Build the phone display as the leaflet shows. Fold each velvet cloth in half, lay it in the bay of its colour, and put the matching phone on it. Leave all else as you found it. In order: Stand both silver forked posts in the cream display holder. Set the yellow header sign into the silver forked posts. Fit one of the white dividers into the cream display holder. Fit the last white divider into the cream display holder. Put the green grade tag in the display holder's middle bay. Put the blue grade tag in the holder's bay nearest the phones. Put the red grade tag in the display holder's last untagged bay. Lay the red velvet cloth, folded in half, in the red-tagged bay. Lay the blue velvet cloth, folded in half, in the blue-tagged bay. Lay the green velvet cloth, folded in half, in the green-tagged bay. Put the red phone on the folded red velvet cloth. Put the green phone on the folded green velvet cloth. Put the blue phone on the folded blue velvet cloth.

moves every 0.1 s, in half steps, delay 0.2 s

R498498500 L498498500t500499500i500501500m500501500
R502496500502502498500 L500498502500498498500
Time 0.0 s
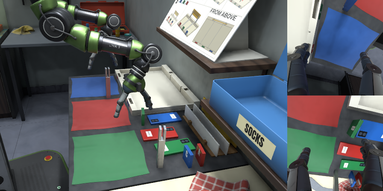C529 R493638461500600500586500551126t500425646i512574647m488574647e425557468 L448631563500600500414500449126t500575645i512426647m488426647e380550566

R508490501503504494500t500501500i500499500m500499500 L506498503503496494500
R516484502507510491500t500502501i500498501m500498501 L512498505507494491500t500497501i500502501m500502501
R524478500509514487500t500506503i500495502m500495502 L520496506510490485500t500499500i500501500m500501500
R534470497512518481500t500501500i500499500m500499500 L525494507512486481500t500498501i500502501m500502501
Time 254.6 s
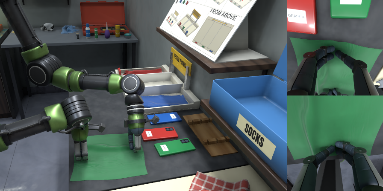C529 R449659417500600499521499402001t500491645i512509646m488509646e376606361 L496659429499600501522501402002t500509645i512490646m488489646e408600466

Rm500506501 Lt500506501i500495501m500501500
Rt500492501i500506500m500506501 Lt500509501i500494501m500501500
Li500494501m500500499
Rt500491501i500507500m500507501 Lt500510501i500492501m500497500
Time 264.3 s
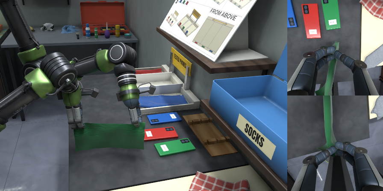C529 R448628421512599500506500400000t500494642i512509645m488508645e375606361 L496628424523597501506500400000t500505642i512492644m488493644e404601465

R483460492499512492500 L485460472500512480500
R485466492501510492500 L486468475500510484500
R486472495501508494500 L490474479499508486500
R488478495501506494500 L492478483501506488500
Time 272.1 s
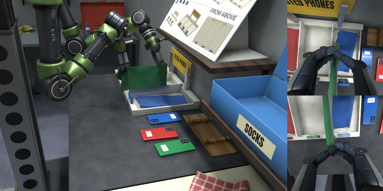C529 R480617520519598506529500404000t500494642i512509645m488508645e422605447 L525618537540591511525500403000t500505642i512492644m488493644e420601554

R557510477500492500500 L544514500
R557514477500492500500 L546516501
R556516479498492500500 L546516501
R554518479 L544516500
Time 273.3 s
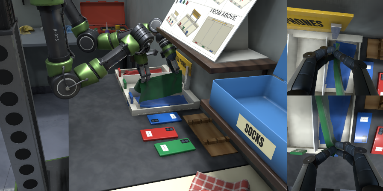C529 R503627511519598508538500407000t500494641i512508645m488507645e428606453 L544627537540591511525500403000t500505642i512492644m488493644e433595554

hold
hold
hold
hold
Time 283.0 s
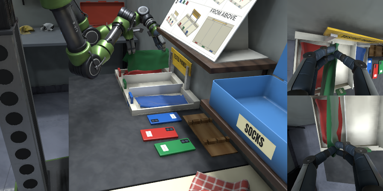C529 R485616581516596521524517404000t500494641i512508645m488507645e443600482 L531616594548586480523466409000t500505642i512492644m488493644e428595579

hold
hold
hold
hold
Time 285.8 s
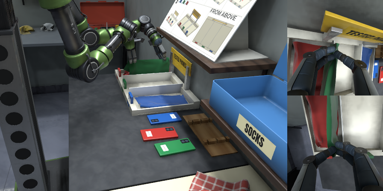C529 R487629577516597519523515404000t500494641i512508645m488507645e441602477 L533629590547587482524468408000t500505642i512492644m488493644e427596576

R506522462492500499500 L510522461510500501500
R506526464492500497500 L508524461510500503500
R506528464492500497500 L508524463510500503500
R506530464492500497500 L508526463510500501500
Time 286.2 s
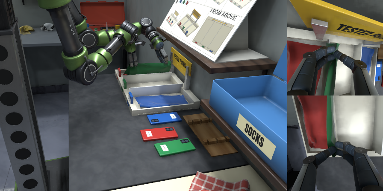C529 R489632571517597516524512404000t500494641i512508645m488507645e440603473 L535632583546588486524473407000t500505642i512492644m488493644e426597573

R505530466490500497500 L508528463510500501500
R505532468488500497500 L508530465508500501500
R505532470488500497500 L507532467508500501500
R503532474488498497500 L507530473506500501500
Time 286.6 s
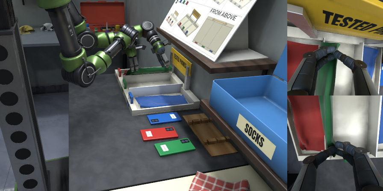C529 R490636565518598512524507403000t500494641i512508645m488507645e438603471 L536637578545589491524479405000t500505642i512492644m488493644e426598570

R502530478488498497500 L505528474506500501500
R502526480488500499500 L504522478
R502520484490500499500 L504518482504500500500
R499514488492500499500 L504514484
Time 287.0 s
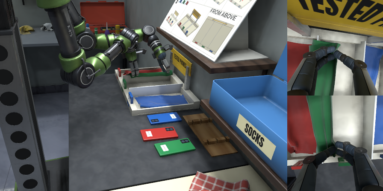C529 R491642561520598505524500403000t500494641i512508645m488507645e438604470 L537642573544590495524482405000t500505642i512492644m488493644e426598568

R499512490 L501510488502500500500
hold
L500502496
hold
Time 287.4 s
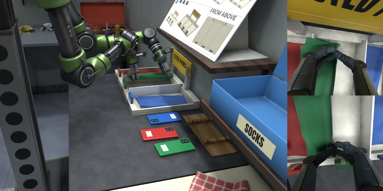C529 R491645559521598500524495403000t500495641i512508645m488507645e438604470 L538645571543590496524484404000t500505642i512492644m488493644e426598567

L500498498
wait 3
R498504496496500498500 L501502494
R499510492494500497500 L501508490498500498500
R497518486490500497500 L502516484496500498500
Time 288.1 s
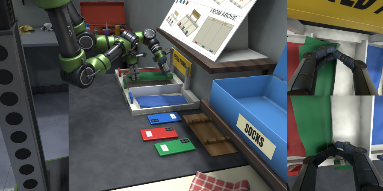C529 R492645558521598500524495403000t500495641i512508645m488507645e438604469 L538646571543590496524484404000t500505642i512492644m488493644e426598567

R498524482486500497500 L502522480494500497500
R500526480482498496500 L502524478492500497500
R500526480482498496500 L502524478492500497500
R502522480482500496500 L502520478490500497500
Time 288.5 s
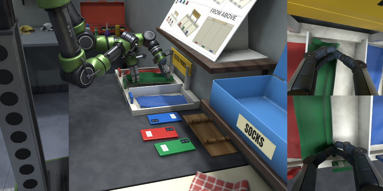C529 R492648556522597495524490403000t500495641i512508645m488507645e438604470 L538648569544590495524483405000t500505642i512492644m488493644e425598566

R500520480482500496500 L504516480488500497500
R500516480482500494500 L504514480486500497500
R502514482482500494500 L504512480486498497500
R502512482482500496500 L504510480486498495500
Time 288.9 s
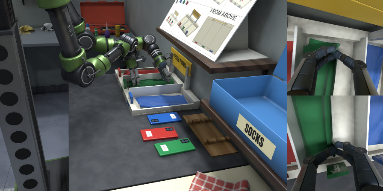C529 R492651553524596485524479405000t500495641i512508645m488507645e438603471 L538652565545589490524477406000t500505642i512492644m488493644e425598566

R502510480482500496500 L506508479486500495500
R502508480484500496500 L506506479486500495500
R502508480484498496500 L506504480486500497500
R502506482486498497500 L504502482486500497500
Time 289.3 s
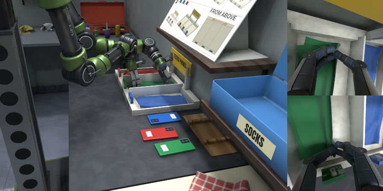C529 R493653550527593476523469408000t500495641i512508645m488507645e439603473 L539654562547587483524469408000t500505642i512492644m488493644e426598566

R500504484490500497500t500513494 L504500484488500497500
R499502486492500497500 L503500486492500497500
R499502490494500499500 L501500488494500497500
Ri500487494 L501498492
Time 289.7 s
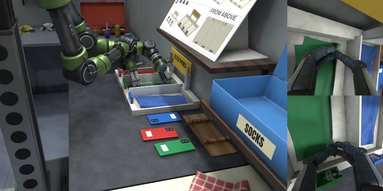C529 R494654547529590468522462410000t500495641i512508645m488507645e439603474 L540655559548585477523462410000t500505642i512492644m488493644e427598566

Rt500513493
Ri500486494
hold
hold
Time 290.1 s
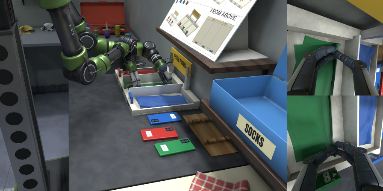C529 R494655546529590466522459411000t500495642i512509645m488508645e439603474 L540655558549584475523460411000t500505642i512492644m488493644e427598566

R496498498m500488494 L500490496
Rm500488495 L500486496
R496498498t500507497i500492496m500493497 L500486496t500493497i500506498m500506498
Rt500495501i500502499m500503500 Lt500505502i500497501m500496501
Rt500487503i500508501m500510501 Lt500513503i500491502m500490502
R498500498t500486504i500510502m500510502 Lt500514503i500490502m500489502
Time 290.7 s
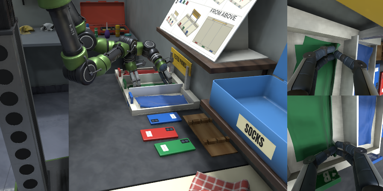C529 R494654546529590466522459411000t500495642i512509645m488508645e439603474 L540654558549583475523460411000t500505642i512492644m488493644e426598566

Ri500508502
Rt500496501i500504501m500503501
Ri500501500 Li500499500m500499500
R498498500 L498496498
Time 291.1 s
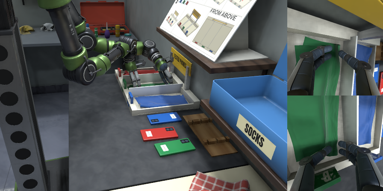C529 R494654546529590466522459411018t500482645i512517647m488517647e439603474 L541653558549583475523460411018t500518645i512483646m488483646e427598566

R498492500 L498492498
R498486500 L498486500
R498482502502500500500 L498482502502500500500
R498478502506500501500 L496478504506500501500
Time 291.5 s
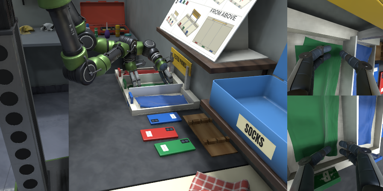C529 R494654546529590466522459411020t500481645i512518647m488518647e439603474 L540653558549583475523460411020t500520645i512482646m488482646e426598566

R497478506512500501500 L495480506510500503500
R497478506518500504500 L493482505514500503500
R495480508521500506500 L491484507518500504500
R495482508523500506500 L491486509520500504500
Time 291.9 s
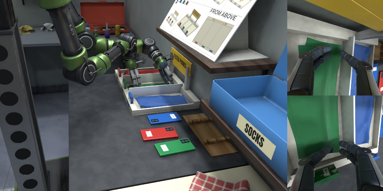C529 R494651546528591469522462410020t500481645i512518647m488518647e439603473 L540650558549584477523462410020t500520645i512482646m488482646e426598566

R495482508523500506500 L491486509520500506500
R495482508524500504500 L491486509520500506500
R497482508524500504500 L491484509518500506500
R497482510525500507500 L491482509518500504500
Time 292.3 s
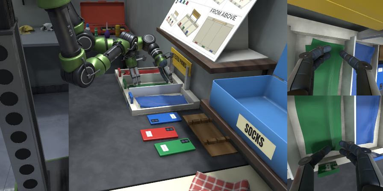C529 R493648548525595481524474406020t500481645i512518647m488518647e438604470 L539648560546587486524472407020t500520645i512482646m488482646e425599565

R495484508525500507500 L491482509516500504500
R495482508523500506500 L491482509516500504500
R495484508522500504500 L491484507514500503500
R495486508520500504500 L491486505512500503500
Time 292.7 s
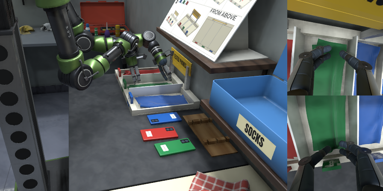C529 R493645550522597494524489404020t500481645i512518647m488518647e436604466 L538646562544590495525482405020t500520645i512482646m488482646e424599564

R496490504516500504500 L494488503510500503500
R498492504 L496490504
R498496502506500503500 L498494502504500500500
hold
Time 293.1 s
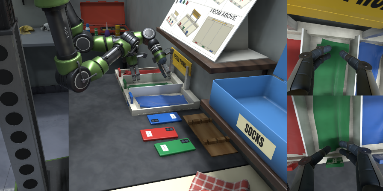C529 R492643552520598505524500403020t500481645i512518647m488518647e435605463 L536643563542591501525490404020t500520645i512482646m488482646e423599563

R498498500502500500500
hold
hold
hold
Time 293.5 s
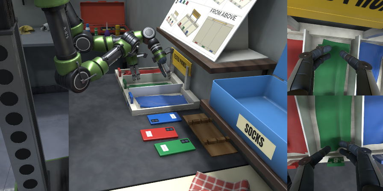C529 R492643552519598508524503403020t500481645i512518647m488518647e434605463 L536643564542591503525491404020t500520645i512482646m488482646e423599563

R500500498498496500500t500499500m500501500 L496506500498500500500
R500500498498492500500t500497500i500503500m500503500 L496514500496500500500
R500500498496486500500 L494526499492500497500
R502500500494480499500t500496500i500504500m500504500 L492532499488500497500
R502500500494472499500t500497500i500504500m500504500 L490538499486500497500
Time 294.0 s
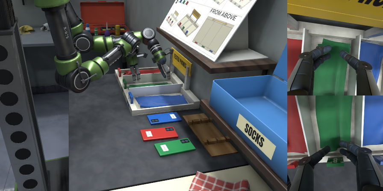C529 R492643552519598508527502404023t500479645i512519647m488519647e435605463 L536644564542591502525490404020t500520645i512482646m488482646e423599563

R504500500492466499500t500496500i500504500m500504500 L492538501486500497500
R504502498492464501500t500496500i500504500m500504500 L492538501490500497500
R504506498490462501500i500504500m500504500 L492532499492500497500
R504508500490462501500t500496500i500505500m500505500 L494526499
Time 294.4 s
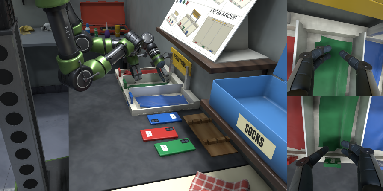C529 R493643552518598507542499409032t500475645i512524647m488524647e437604465 L535651564544590495525482405020t500520645i512482646m488482646e422600564

R504512500490462499500 L496518500
R504514500490462499500t500495500i500505500m500505500 L498510500
R504516498490464499500i500503500 L502504498
R504518498492464501500t500495500i500505500m500505500 L506500499
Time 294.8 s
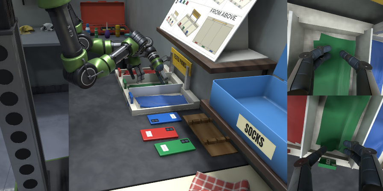C529 R493645552517598505561494421041t500470645i512529647m488529647e440603469 L534655564545589493524480405020t500520645i512482646m488482646e421600564

R504520498492466501500 L510498499
R502522498492468501500t500495500i500505500m500505500 L510498499
R502522500492472499500 L512498499
R502520500494476499500t500497500i500503500m500503500 L512498501
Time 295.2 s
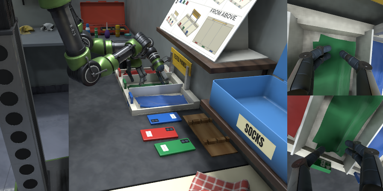C529 R494648552516599503576490435051t500465645i512534647m488534647e443602472 L536655564545589493524480405020t500520645i512482646m488482646e422600565

R500518500496480500500t500498500i500502500m500502500 L512498501
R500512500496486500500i500502500 L510498501
R500508498t500499500 L506498499
R500504498498496500500 L504498498
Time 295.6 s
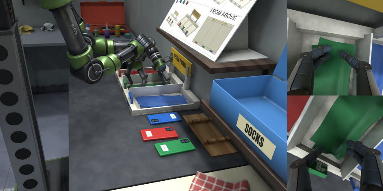C529 R495652552515599502584488447058t500462645i512537647m488537647e446601475 L538655564545589493524480405020t500520645i512482646m488482646e425599565

Rm500501500
R498500498
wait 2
L492496499
L488494499
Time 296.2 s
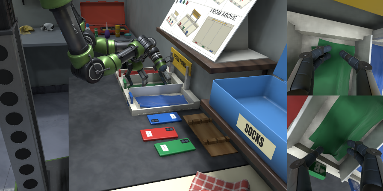C529 R495653552515599501585487449059t500461645i512538647m488538647e446601476 L539656564545589493524480405020t500520645i512482646m488482646e426598565

L482496498
L478498498
L478500498
L484502498
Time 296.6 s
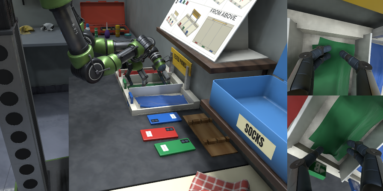C529 R495653552515599501585487449059t500461645i512538647m488538647e446601476 L537655564545589493524480405020t500520645i512482646m488482646e424599565

L490504497
L494504497
L498502498
L502500498
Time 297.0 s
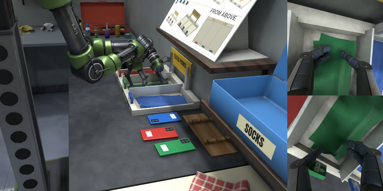C529 R495653552515599501585487449059t500461645i512538647m488538647e446601476 L535656564545589493525480405020t500520645i512482646m488482646e422600564

L506500499
L510500499
L512500501
L512500501
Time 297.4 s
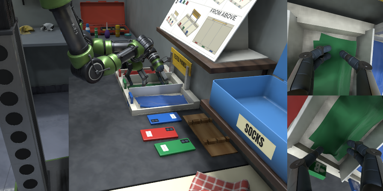C529 R495653552515599501585487449059t500461645i512538647m488538647e446601476 L535656564545589493524480405020t500520645i512482646m488482646e422600564

L512498501m500499501
L512498499m500498501
L510498499
L506500499m500498501
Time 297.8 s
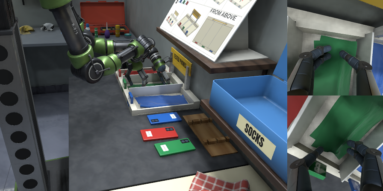C529 R495653552515599501585487449059t500461645i512538647m488538647e446601476 L537656564545589493524480405020t500520645i512482646m488483646e424599565

hold
hold
Lm500498501
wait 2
R500506500
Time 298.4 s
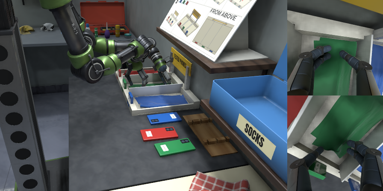C529 R495653552515599501585487449059t500461645i512538647m488538647e446601476 L539656564545589493525480405020t500520645i512482646m488483646e426598565

R500512502 Lm500497501
R500518504
R498518504
R498516502
R500512502
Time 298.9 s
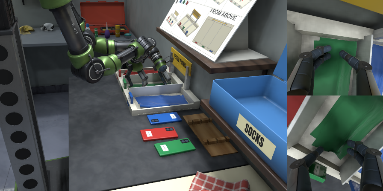C529 R495654552515599501585487449059t500461645i512538647m488538647e446601476 L539656564545589493525480405020t500520645i512482646m488482646e426598565

R500508502
R500504504
R497502508 L500500500
R499502512t500499500 Lm500497501
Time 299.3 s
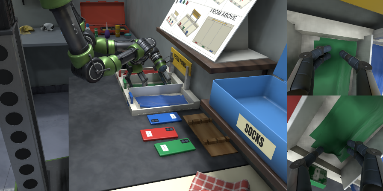C529 R495657553515599501585488449059t500461645i512538647m488538647e446601476 L539656564545589493525480405020t500520645i512482646m488482646e426598565

R498502516
R498502518t500498501
R498502518
R498502518
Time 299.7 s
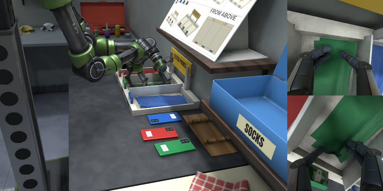C529 R495657555515599502585488449059t500462645i512538647m488538647e447600478 L539656564545589493525480405020t500520645i512482646m488482646e426598565

R498502518t500498500
R498502516t500497500
R501504512
R503502508 Lm500496501
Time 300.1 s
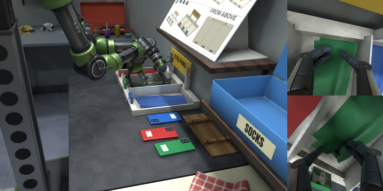C529 R495657558515599502585488449059t500462646i512538647m488538647e448599480 L539656564545589493525480405020t500520645i512482646m488482646e426598565

R506502505
R506502503
hold
R502502500
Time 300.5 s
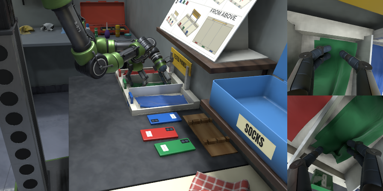C529 R496657560515599502585488449060t500460645i512538647m488538647e449598482 L539656564545589493525480405020t500520645i512482646m488482646e426598565

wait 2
Rt500500501
hold
R500500498 L498494500
R500494496t500501500 L498482500
R501488494500502498500 L496466504m500498501
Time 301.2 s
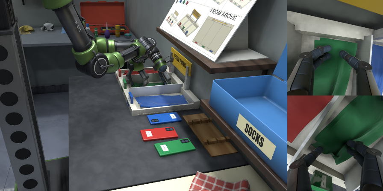C529 R496657560515599502585488449061t500460646i512538647m488538647e450598482 L539656564545589493525480405020t500520645i512482646m488482646e426598565

R499478492500506498500 L491450507m500501500
R499472490502514496500 L482438516m500503499
R499472490507524493500 L473426529
R499476488509534491500t500502500i500499500m500498500 L464422543
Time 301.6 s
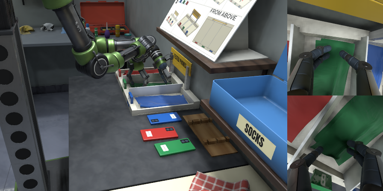C529 R497655560515599501585488448060t500460646i512538647m488538647e449599481 L538652565545589492524480405022t500520645i512482646m488479647e425599565

R499478488509540489500t500507499i500495499m500494499 L457424550
R501482488509540489500t500505500i500495500m500495500 L448438557500496500500
R503486488509540489500t500501500i500499500m500499500 L438456562500494500500
R503492490509538491500t500506499i500495500m500495500 L429472565502492500500
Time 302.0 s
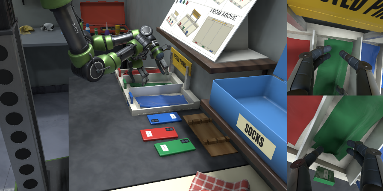C529 R497651558520598502574486434056t500463646i512537646m488536647e446601477 L533639571545589493524480405021t500520645i512482646m488482647e421600566

R503494490509536491500t500504500i500497500m500497500 L423480567502492500500
R501496492507534491500t500505500i500495500m500495500 L421484568502490498500
R501496492507534491500t500504500i500495500m500495500 L421486568502490498500
R503496492507534491500t500505500m500495500 L419488568502490498500
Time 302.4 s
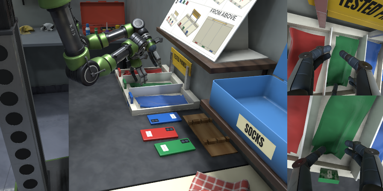C529 R498649556526597502557486419046t500469645i512532646m488531647e442603472 L522633582545589495528480406020t500520645i512482646m488482646e414602567

R503494492507532491500t500505500i500495500m500495500 L419488566502490500500
R503496492507528493500t500505500i500495500m500495500 L416492560504488500500
R501498494507520495500t500505500m500495500 L410496553504488500500
R501500494505514494500t500505500i500496500m500495500 L405500545504486498500
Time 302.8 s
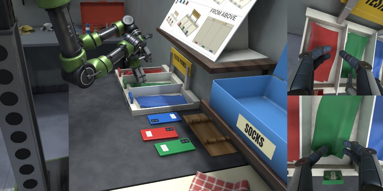C529 R498649555531595500539487409035t500474645i512527646m488526647e438604469 L509631594547588498533480408020t500520645i512482646m488482646e406604567

R499502494502510496500t500505500i500496500m500495500 L402502538504486498500
R498504496502508496500t500505500i500496500m500495500 L400504534504486498500
R500504496502506498500t500505500i500496500m500495500 L400504534502486498500
R500504496500506498500i500496500m500496500 L404504533502486498500
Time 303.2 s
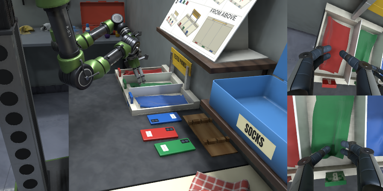C529 R499649555534594499529488405024t500480645i512522646m488520647e437604467 L494631603548588503540482410020t500520645i512482646m488482646e396605562

R500502496500506498500i500496500m500497500 L413504529502488500500
R498502496i500496500 L423504527504490500500
R498502496502504500500t500504499i500498499m500497499 L434504522504490500500
Rt500500501i500498500m500499500 L448502517502492500500
